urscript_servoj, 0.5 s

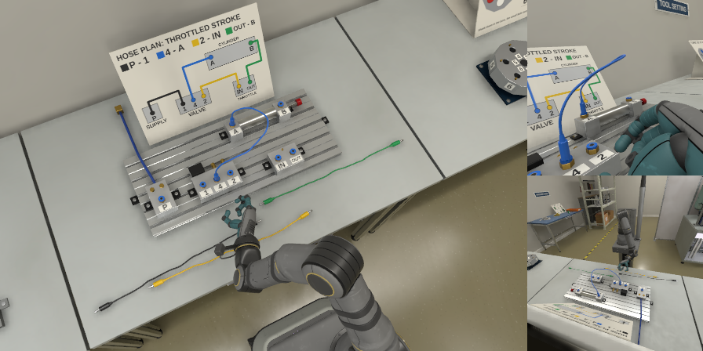R joints -9 41 22 124 51 -74 36, 535 118 943, 82 24 -51, 41 -88 24, 14, tips 15 21 91, 14 58 91, 5 36 62. Torso joints 583. Camera 191 247 2048, 32 -21 -92, -44 -89 4
servoj([-0.1551, 0.7118, 0.3826, 2.1632, 0.8839, -1.2841, 0.6267])
rq_move(211)
set_thumb([0.015, 0.021, 0.091])
set_index([0.014, 0.058, 0.091])
set_middle([0.005, 0.036, 0.062])
set_torso([0.583])

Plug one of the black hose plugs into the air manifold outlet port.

servoj([-0.1192, 0.5463, 0.3320, 2.2861, 0.8173, -1.0329, 0.2840])
rq_move(209)
set_thumb([0.015, 0.020, 0.090])
set_index([0.014, 0.059, 0.092])
